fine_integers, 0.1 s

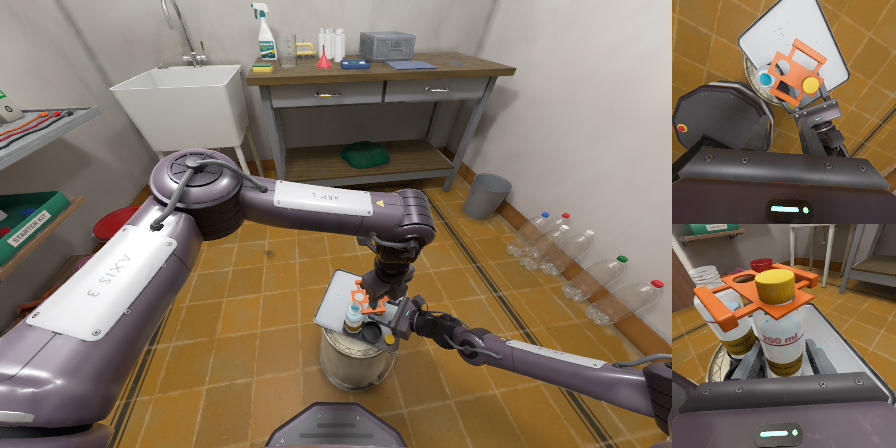R 468 -130 457, 50 77 -39, 84 -55 0, 61. L 406 -112 630, 0 0 -100, 50 -86 0, 42. Base. Camera 137 -2 1149, 72 0 -69, 0 -100 0
46801,-12966,45694,-19850,-10749,-13088,6115,40561,-11203,63038,30311,8206,26,4159,0,0,0

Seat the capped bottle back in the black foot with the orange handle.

46742,-12935,45717,-19848,-10749,-13085,4615,40570,-11200,63041,30309,8209,23,4159,1,-4,1
